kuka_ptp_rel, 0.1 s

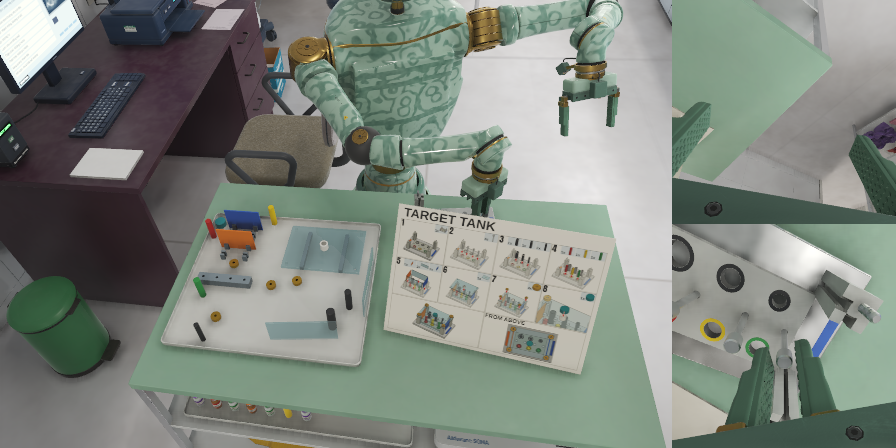R joints 83 -8 -75 65 109 -122 88, 496 92 85, 2 0 -100, -41 91 0, 19. L joints 135 85 -110 127 119 -102 74, 428 378 231, 38 0 -92, 0 100 0, 110. Torso joints 306. Base. Camera 1342 -380 1056, -68 9 -73, 21 97 -8

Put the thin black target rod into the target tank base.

R: PTP_REL {A1 1.17, A2 0.04, A3 0.10, A4 0.21, A5 1.62, A6 -0.86, A7 0.83}
